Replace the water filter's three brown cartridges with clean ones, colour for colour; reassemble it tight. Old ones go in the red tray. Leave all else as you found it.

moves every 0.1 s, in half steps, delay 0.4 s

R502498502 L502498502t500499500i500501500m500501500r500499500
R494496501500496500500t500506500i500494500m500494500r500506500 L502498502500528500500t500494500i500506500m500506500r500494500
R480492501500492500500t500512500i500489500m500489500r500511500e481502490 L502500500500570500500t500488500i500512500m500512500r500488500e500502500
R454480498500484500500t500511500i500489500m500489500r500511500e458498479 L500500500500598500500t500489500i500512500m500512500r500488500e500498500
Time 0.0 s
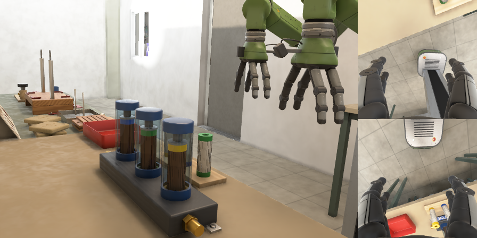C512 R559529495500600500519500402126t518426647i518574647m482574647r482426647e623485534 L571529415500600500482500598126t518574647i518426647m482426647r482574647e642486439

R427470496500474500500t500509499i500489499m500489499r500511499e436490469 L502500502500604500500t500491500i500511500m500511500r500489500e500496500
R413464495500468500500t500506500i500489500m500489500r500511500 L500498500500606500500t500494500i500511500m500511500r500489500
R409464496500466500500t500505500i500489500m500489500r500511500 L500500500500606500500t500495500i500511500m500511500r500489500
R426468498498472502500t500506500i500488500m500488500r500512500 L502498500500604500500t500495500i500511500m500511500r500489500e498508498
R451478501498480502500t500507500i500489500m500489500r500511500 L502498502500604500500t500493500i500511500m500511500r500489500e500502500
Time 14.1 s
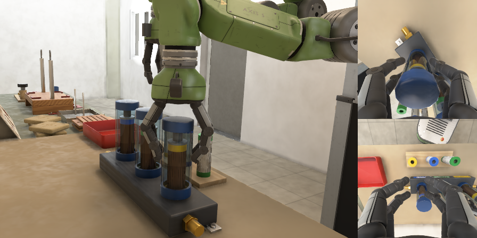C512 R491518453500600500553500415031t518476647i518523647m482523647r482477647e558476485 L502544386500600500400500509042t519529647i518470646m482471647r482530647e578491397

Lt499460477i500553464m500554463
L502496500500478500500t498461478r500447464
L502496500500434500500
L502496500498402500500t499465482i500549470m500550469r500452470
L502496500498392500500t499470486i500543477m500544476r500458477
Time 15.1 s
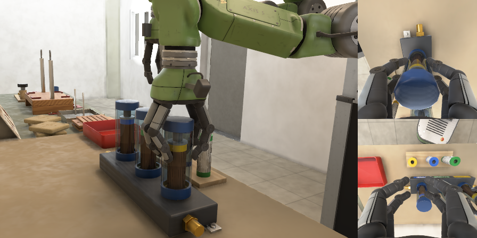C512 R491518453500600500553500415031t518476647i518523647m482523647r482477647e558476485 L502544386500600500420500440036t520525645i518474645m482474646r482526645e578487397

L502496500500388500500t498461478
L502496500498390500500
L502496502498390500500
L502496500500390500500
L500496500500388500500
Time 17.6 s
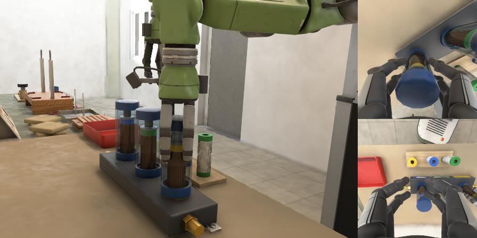C512 R491518453500600500553500415031t518476647i518523647m482523647r482477647e558477485 L502544385500600500515500599049t519532646i518468646m482468646r482532646e578474397

L502500502500610500500
L502500502500612500500
L502498500500610500500
L502500500502610500500
L502500502502612500500
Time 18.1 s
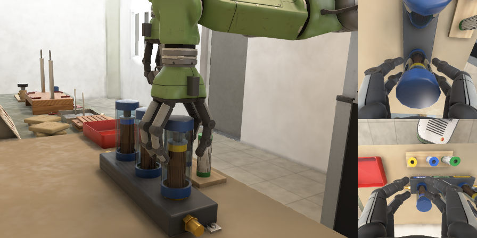C512 R491518453500600500553500415031t518476647i518523647m482523647r482477647e558477485 L502544386500600500592500538059t519537647i518463647m482463646r482537646e579478397

L502498502500610500500
L502498500500610500500
L500500500500612500500
L500500502500610500500
L502498502500610500500
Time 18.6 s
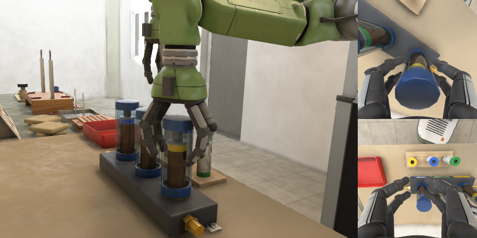C512 R491518453500600500553500415031t518476647i518523647m482523647r482477647e558477485 L502544386500600500579500439059t519537647i518463647m482463646r482537646e579482397

L502498502500610500500
L502500502500610500500
L502500500500610500500
L502498500500610500500
L502498502500610502500
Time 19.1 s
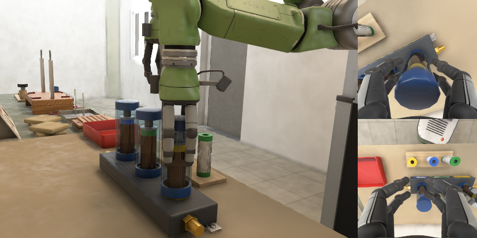C512 R491518453500600500553500415031t518476647i518523647m482523647r482477647e558477485 L502544385500600500487500401059t519537647i518463647m482463646r482537646e578486397

L502500502500610500500
L502500500500598500500
L502498502500570500500
L502498502500542500500t500495500i500505500m500505500r500495500
L502498502500520500500t500489500i500511500m500510500r500490500
